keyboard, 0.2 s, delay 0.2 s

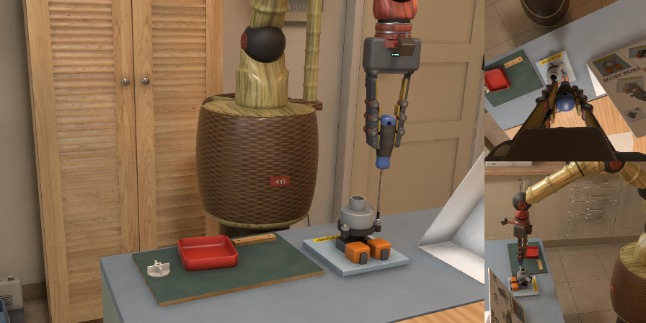R 270 201 970, 0 100 -2, 100 0 6, 30. Base. Camera 445, 0 26 97, 100 -2 0

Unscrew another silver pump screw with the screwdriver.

> d1 r1 e24 x9
